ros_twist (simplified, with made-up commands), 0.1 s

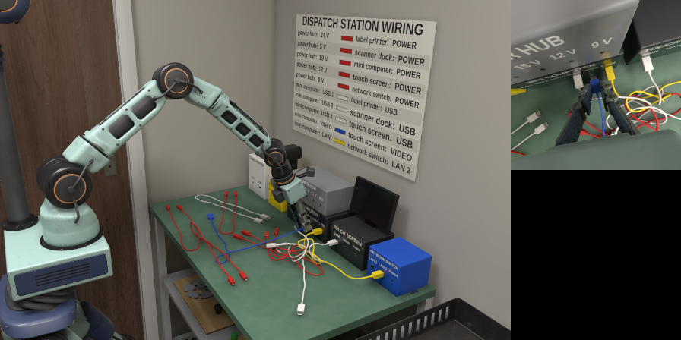R 706 -39 58, 41 0 -91, 0 -100 0, 20. Base. Camera -63 -1112 730, 45 82 -35, 88 -48 1

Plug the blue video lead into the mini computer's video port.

twist: {linear: {x: 0.022, y: -0.001, z: 0.005}, angular: {x: 0.00, y: 0.00, z: 0.00}}
gripper: {position: 0.000}
cmd_vel: {linear: {x: 0.000, y: 0.000}, angular: {z: 0.00}}
